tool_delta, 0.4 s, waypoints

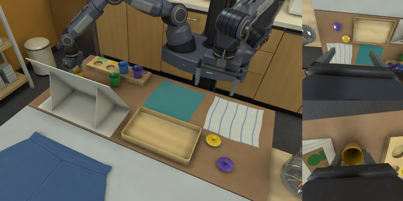R -385 774 1018, 1 100 0, 42 0 91, 60. L 230 492 598, 0 100 0, -90 0 43, 110. Base. Camera 822, 2 69 73, 100 -3 0

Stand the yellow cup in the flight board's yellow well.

R499501486500500500497 L500500500500500500500 B500500500
